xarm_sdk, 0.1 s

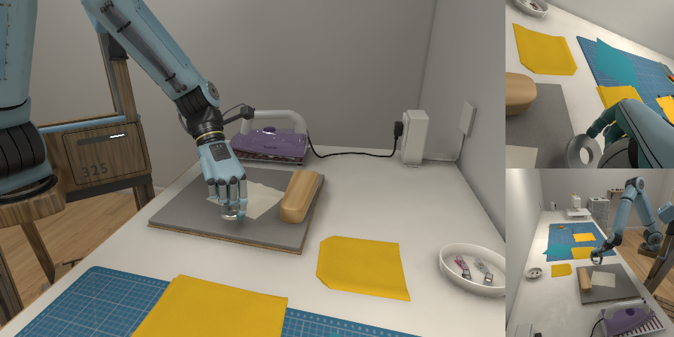R 528 341 72, 2 0 -100, 100 0 2, 32, tips 15 13 124, 15 76 125, 6 45 62, -10 43 56, -22 42 50. Camera 1050 135 412, -82 40 -42, 46 89 -5
arm.set_servo_cartesian([528.1, 341.0, 72.4, 178.9, 0.1, 89.8])
arm.set_gripper_position(284)
arm.move_thumb(14.6, 13.4, 124.4)
arm.move_index(15.1, 76.3, 125.3)
arm.move_middle(6.0, 44.7, 62.5)
arm.move_ring(-10.1, 43.3, 55.6)
arm.move_little(-22.1, 41.8, 50.4)

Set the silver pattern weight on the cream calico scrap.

arm.set_servo_cartesian([470.5, 380.4, 72.5, 179.0, 0.1, 89.9])
arm.set_gripper_position(149)
arm.move_thumb(15.9, 36.8, 120.4)
arm.move_index(17.6, 54.2, 120.3)
arm.move_middle(6.0, 44.2, 62.7)
arm.move_ring(-10.4, 42.7, 55.9)
arm.move_little(-21.4, 41.0, 51.1)
